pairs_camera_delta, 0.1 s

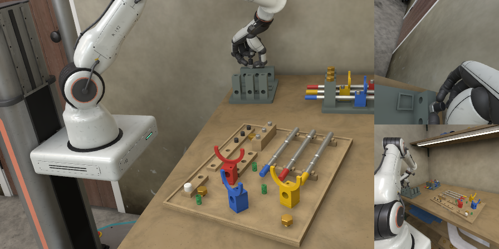R 243 -218 1499, 29 80 53, -67 -23 71, 14, tips 25 41 155, 25 92 157, 9 62 106, -14 57 94, -30 55 84. Base. Camera 541, -13 -90 -42

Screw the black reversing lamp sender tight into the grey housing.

position x=-1 y=+2 z=+0 rotation rx=-0.7 ry=-1.0 rz=+0.7 grip=-1 thumb thumb_x=+0 thumb_y=-1 thumb_z=+0 index index_x=+0 index_y=+0 index_z=+0 middle middle_x=+0 middle_y=+0 middle_z=+0 little little_x=+0 little_y=+0 little_z=+0 | base forward=+0 left=+0 turn_left=+0.0
